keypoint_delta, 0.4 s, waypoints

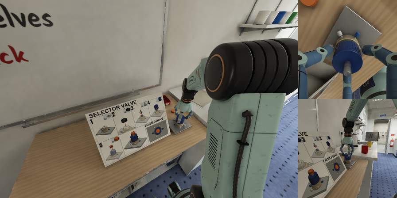R 218 525 449, -1 100 -1, 50 -1 -86, 61, tips 0 -39 147, 34 19 147, -34 19 147. Base. Camera 609, 0 63 78, 100 0 0

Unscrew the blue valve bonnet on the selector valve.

R500501500541501497459501503t500508500i494497500m506497500
